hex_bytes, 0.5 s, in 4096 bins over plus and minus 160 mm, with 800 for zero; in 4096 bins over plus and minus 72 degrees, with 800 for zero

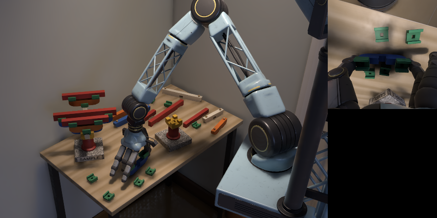R -98 1192 1362, 0 100 0, -56 0 -83, 129, tips 0 -77 176, 30 122 159, 0 75 179, -30 122 159. Camera 1226, 1 56 83, 100 -1 0

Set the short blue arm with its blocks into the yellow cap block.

9296F65108027FF83243E8008C17FE80076F8698007157E680076E86A
